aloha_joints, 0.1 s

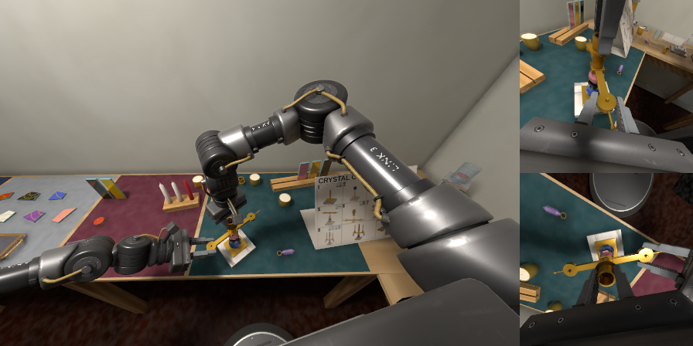R joints 101 0 -107 100 -72 7 162, 455 -5 1013, 0 -1 -100, -47 88 -1, 27. L joints 66 49 -103 119 -13 -2 -123, 417 73 956, 11 -86 -50, -99 -12 0, 31. Torso joints 820. Base. Camera 131 -20 1522, 71 -18 -68, -25 -97 0
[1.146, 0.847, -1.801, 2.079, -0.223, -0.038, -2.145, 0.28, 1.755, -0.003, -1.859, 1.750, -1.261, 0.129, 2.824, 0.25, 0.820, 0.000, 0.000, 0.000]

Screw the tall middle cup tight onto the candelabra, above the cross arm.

[1.144, 0.847, -1.800, 2.086, -0.219, -0.051, -2.141, 0.47, 1.752, -0.004, -1.856, 1.742, -1.262, 0.136, 2.835, 0.44, 0.820, 0.000, 0.000, -0.001]
